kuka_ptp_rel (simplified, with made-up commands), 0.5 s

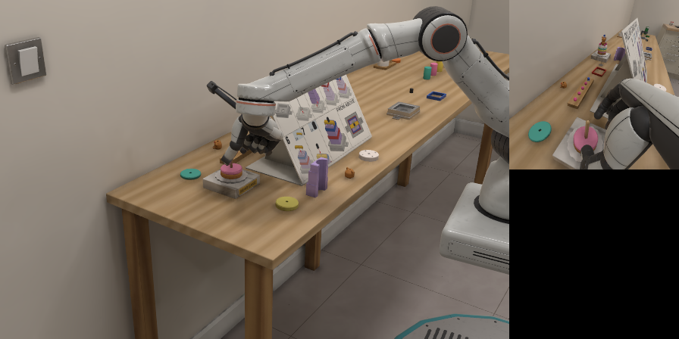R joints -34 37 78 -73 89 125, 724 214 92, 46 -1 -89, -1 -100 1, 38, tips 21 26 167, 21 107 168, 9 62 95, -15 59 84, -31 58 76. Torso joints 404. Base. Camera -20 1462 744, 44 -79 -43, -88 -48 0

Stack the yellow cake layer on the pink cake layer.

PTP_REL {A1 -5.99, A2 -1.64, A3 1.71, A4 -3.62, A5 15.82, A6 9.31}
GRIP(38.0)
SET_thumb({thumb_x 0.7, thumb_y -0.5, thumb_z -0.4})
SET_middle({middle_x 0.0, middle_y -1.4, middle_z 8.8})
SET_ring({ring_x 0.2, ring_y -0.7, ring_z 8.1})
SET_little({little_x 1.0, little_y 0.0, little_z 6.6})
